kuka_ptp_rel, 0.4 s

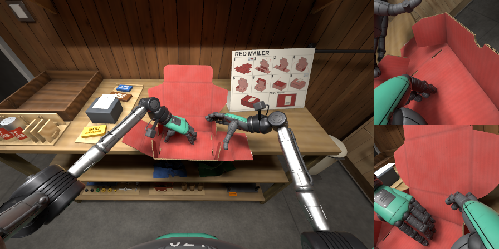R joints 12 16 -2 97 69 -76 11, 464 -100 956, -28 77 -57, 96 28 -9, 96, tips 15 -36 106, 21 130 107, 4 130 108, -11 132 103, -30 124 85. L joints 40 20 -43 79 65 -76 -59, 484 33 879, 6 4 -100, 2 100 4, 96, tips 15 12 123, 21 -104 125, 4 -106 125, -13 -107 122, -28 -103 103. Torso joints 345. Base. Head 0 45. Camera 95 1 1402, 68 0 -73, 0 -100 0

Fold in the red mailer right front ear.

R: PTP_REL {A1 -8.93, A2 -2.79, A3 4.61, A4 -0.41, A5 10.66, A6 5.35, A7 -25.30}
R: SET_ring({ring_x -1.1, ring_y -1.0, ring_z 1.3})
L: PTP_REL {A1 0.04, A2 -0.04, A3 0.01, A4 -0.13, A5 0.03, A6 0.00, A7 -0.08}
